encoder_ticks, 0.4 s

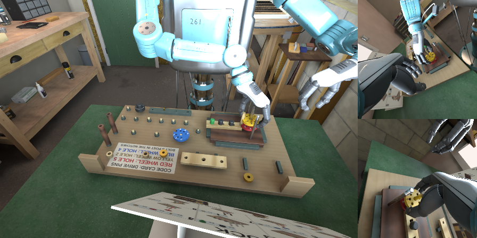R joints 70 -6 -92 79 38 -58 45, 427 179 884, 1 -1 -100, 65 76 0, 53, tips 15 11 124, 24 79 125, 6 79 126. L joints 38 48 -14 92 86 -95 -58, 460 322 981, 0 0 -100, -20 98 0, 26, tips 15 -26 124, 24 -68 126, 6 -68 125. Torso joints 343. Base. Camera 925 5 1306, -74 -12 -66, -14 99 -3
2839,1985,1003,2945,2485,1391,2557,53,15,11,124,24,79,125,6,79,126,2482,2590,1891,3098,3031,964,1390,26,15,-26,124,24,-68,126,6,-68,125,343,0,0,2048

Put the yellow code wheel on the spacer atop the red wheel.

2839,1985,1003,2946,2485,1391,2558,54,15,10,124,24,80,125,6,80,126,2482,2590,1891,3098,3031,964,1390,27,15,-26,124,24,-68,126,6,-68,125,343,0,0,2048
